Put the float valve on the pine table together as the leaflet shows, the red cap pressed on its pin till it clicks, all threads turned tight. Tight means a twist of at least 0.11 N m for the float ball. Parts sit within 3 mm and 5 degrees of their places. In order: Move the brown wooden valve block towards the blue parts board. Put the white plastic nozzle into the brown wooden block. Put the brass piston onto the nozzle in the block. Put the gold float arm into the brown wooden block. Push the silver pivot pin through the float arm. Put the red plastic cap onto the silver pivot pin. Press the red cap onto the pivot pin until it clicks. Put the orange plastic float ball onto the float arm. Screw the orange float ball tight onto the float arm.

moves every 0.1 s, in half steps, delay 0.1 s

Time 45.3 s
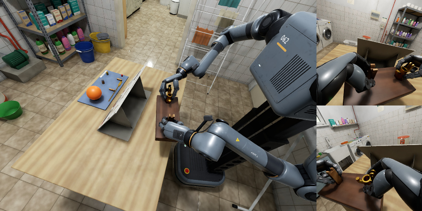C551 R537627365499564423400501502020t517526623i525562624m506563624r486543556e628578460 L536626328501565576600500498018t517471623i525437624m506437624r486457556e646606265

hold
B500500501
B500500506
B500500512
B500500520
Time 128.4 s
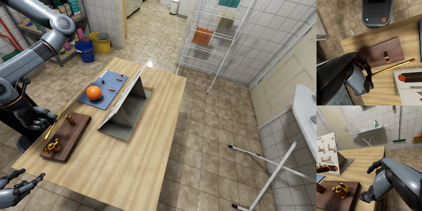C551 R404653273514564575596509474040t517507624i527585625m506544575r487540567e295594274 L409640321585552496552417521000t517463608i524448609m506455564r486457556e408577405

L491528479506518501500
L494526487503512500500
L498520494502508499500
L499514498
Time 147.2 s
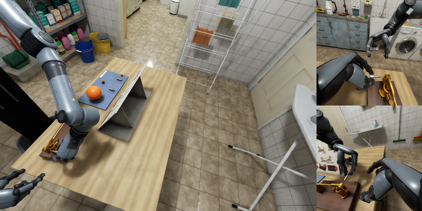C551 R404653273514564575596509474040t517507624i527585625m506544575r487540567e295594274 L417654296435576507494486599002t517467624i524443624m506455563r486457557e396581378

Lm500501504r500501503
hold
hold
hold
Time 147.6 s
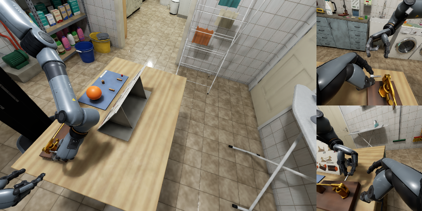C551 R404653273514564575596509474040t517507624i527585625m506544575r487540567e295594274 L417654296436576507494486599002t517467624i525442625m506456567r487458560e396581378

hold
L498498501
L495498504m500500501r500501501
L494500505
L491500505
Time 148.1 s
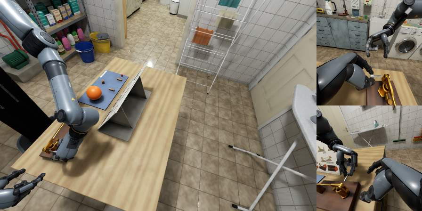C551 R404653273514564575596509474040t517507624i527585625m506544575r487540567e295594274 L417654296436576507494485599002t517467624i525442625m506456568r487459561e396583381

L490498503
L491500502
L493500501
L491500502
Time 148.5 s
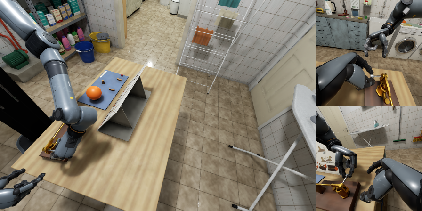C551 R404653273514564575596509474040t517507624i527585625m506544575r487540567e295594274 L415654297436576507494486599002t517467624i525442625m506456568r487459561e396584383

L491500502
L491500502
L491500502
L490500500
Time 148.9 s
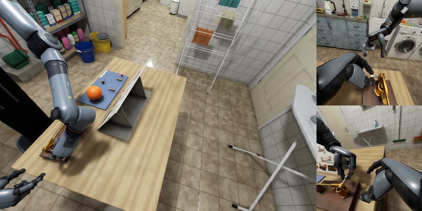C551 R404653273514564575596509474040t517507624i527585625m506544575r487540567e295594274 L413654297436576507494486599002t517467624i525442625m506456568r487459561e395586386

L488500502
L491498502
L493498504
L491500502
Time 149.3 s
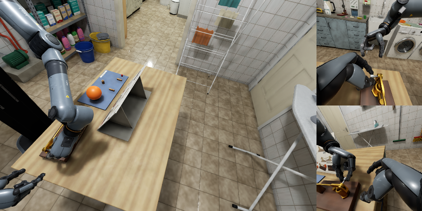C551 R404653273514564575596509474040t517507624i527585625m506544575r487540567e295594274 L411654297436576507494486599002t517467624i525442625m506456568r487459561e395588388

L490500503
L490500500502502499500
L491500502
L488500502500500500500e503502513
